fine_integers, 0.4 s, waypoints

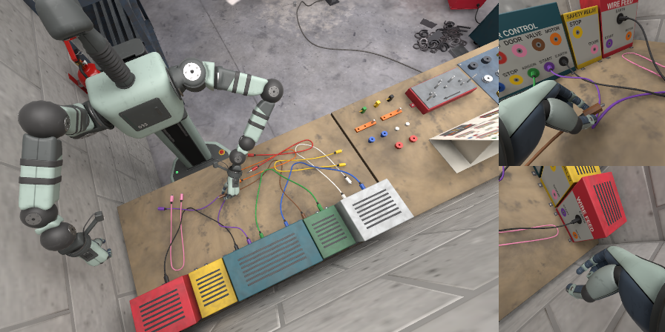R 492 -282 317, -40 -20 -89, 90 8 -42, 12, tips 12 22 104, 13 56 105, 5 37 63, -8 34 56. L 428 121 61, -3 -59 -81, -99 10 -4, 5, tips 14 -26 104, 13 -49 105, 5 -38 53, -8 -34 48. Base. Camera 732 197 1092, -35 8 -93, 41 91 -8
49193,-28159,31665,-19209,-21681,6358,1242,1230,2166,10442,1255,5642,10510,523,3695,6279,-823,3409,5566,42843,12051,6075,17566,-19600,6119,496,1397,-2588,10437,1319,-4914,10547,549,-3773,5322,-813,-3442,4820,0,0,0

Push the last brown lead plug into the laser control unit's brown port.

49224,-28215,31656,-19208,-21681,6356,1257,1214,2201,10444,1241,5670,10509,517,3692,6302,-822,3417,5566,45579,6196,10927,19812,-16865,5799,0,1542,-3874,10040,1526,-3655,10041,547,-3787,5311,-813,-3548,4716,6,-3,-1
